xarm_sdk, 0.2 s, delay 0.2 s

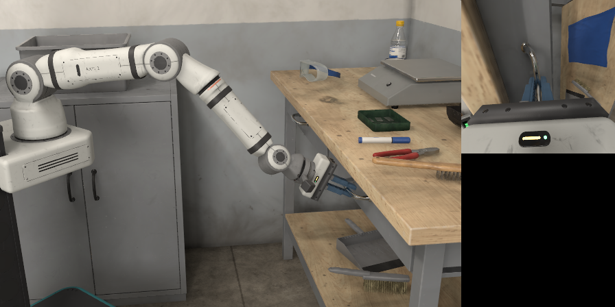R 470 -761 48, 64 -64 -43, -29 32 -90, 11. Camera -778 -1373 644, 73 59 -34, 63 -78 -1
arm.set_servo_cartesian([469.7, -761.2, 48.3, -115.5, 0.7, -135.5])
arm.set_gripper_position(88)

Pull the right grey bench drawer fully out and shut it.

arm.set_servo_cartesian([472.5, -765.2, 48.0, -115.1, 0.2, -135.5])
arm.set_gripper_position(188)
